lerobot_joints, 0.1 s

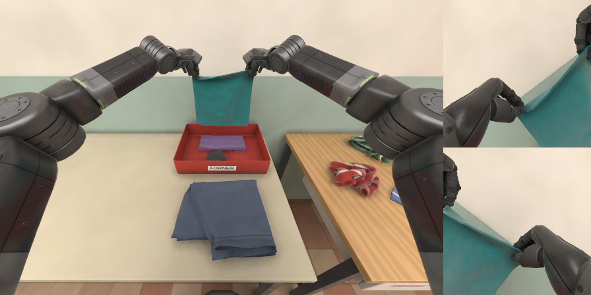R joints 113 21 -94 52 68 -33 37, 786 -114 402, 59 17 -79, 77 16 62, 0, tips 17 42 125, 22 55 126, 4 50 126, -13 47 122, -28 49 109. L joints 111 20 -90 51 66 -34 35, 788 106 401, 59 -18 -79, -77 17 -62, 0, tips 16 -40 125, 22 -51 126, 5 -52 126, -13 -47 122, -28 -49 110. Torso joints 250. Base. Head 0 34. Camera 123 0 550, 78 0 -63, 0 -100 0
{"right_j1.pos": 112.6, "right_j2.pos": 20.7, "right_j3.pos": -93.6, "right_j4.pos": 52.2, "right_j5.pos": 67.8, "right_j6.pos": -32.6, "right_j7.pos": 36.6, "right_grip.pos": 0, "right_thumb_x.pos": 16.7, "right_thumb_y.pos": 41.7, "right_thumb_z.pos": 125.4, "right_index_x.pos": 21.6, "right_index_y.pos": 54.5, "right_index_z.pos": 126.4, "right_middle_x.pos": 4.0, "right_middle_y.pos": 49.7, "right_middle_z.pos": 126.2, "right_ring_x.pos": -12.8, "right_ring_y.pos": 47.2, "right_ring_z.pos": 122.0, "right_little_x.pos": -27.6, "right_little_y.pos": 48.7, "right_little_z.pos": 109.4, "left_j1.pos": 110.7, "left_j2.pos": 19.8, "left_j3.pos": -89.6, "left_j4.pos": 51.3, "left_j5.pos": 66.2, "left_j6.pos": -33.8, "left_j7.pos": 34.6, "left_grip.pos": 0, "left_thumb_x.pos": 15.5, "left_thumb_y.pos": -40.1, "left_thumb_z.pos": 124.6, "left_index_x.pos": 21.5, "left_index_y.pos": -51.4, "left_index_z.pos": 125.9, "left_middle_x.pos": 4.9, "left_middle_y.pos": -52.4, "left_middle_z.pos": 126.3, "left_ring_x.pos": -12.7, "left_ring_y.pos": -47.1, "left_ring_z.pos": 121.7, "left_little_x.pos": -28.0, "left_little_y.pos": -48.9, "left_little_z.pos": 109.6, "t1.pos": 249.8, "forward.pos": 0.0, "left.pos": 0.0, "turn_left.pos": 0.0, "pan.pos": -0.1, "tilt.pos": 34.4}

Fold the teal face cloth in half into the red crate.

{"right_j1.pos": 112.5, "right_j2.pos": 20.9, "right_j3.pos": -93.6, "right_j4.pos": 52.6, "right_j5.pos": 67.4, "right_j6.pos": -32.6, "right_j7.pos": 36.9, "right_grip.pos": 0, "right_thumb_x.pos": 19.4, "right_thumb_y.pos": 78.6, "right_thumb_z.pos": 106.0, "right_index_x.pos": 19.2, "right_index_y.pos": 33.0, "right_index_z.pos": 116.3, "right_middle_x.pos": 4.9, "right_middle_y.pos": 38.9, "right_middle_z.pos": 120.3, "right_ring_x.pos": -12.8, "right_ring_y.pos": 47.1, "right_ring_z.pos": 122.0, "right_little_x.pos": -27.5, "right_little_y.pos": 48.7, "right_little_z.pos": 109.4, "left_j1.pos": 110.7, "left_j2.pos": 20.0, "left_j3.pos": -89.7, "left_j4.pos": 51.7, "left_j5.pos": 65.7, "left_j6.pos": -33.8, "left_j7.pos": 35.1, "left_grip.pos": 0, "left_thumb_x.pos": 19.8, "left_thumb_y.pos": -74.6, "left_thumb_z.pos": 106.6, "left_index_x.pos": 19.1, "left_index_y.pos": -31.5, "left_index_z.pos": 116.0, "left_middle_x.pos": 4.8, "left_middle_y.pos": -41.5, "left_middle_z.pos": 120.5, "left_ring_x.pos": -12.7, "left_ring_y.pos": -47.0, "left_ring_z.pos": 121.7, "left_little_x.pos": -27.9, "left_little_y.pos": -48.8, "left_little_z.pos": 109.6, "t1.pos": 249.7, "forward.pos": 0.0, "left.pos": 0.0, "turn_left.pos": 0.0, "pan.pos": -0.1, "tilt.pos": 34.4}
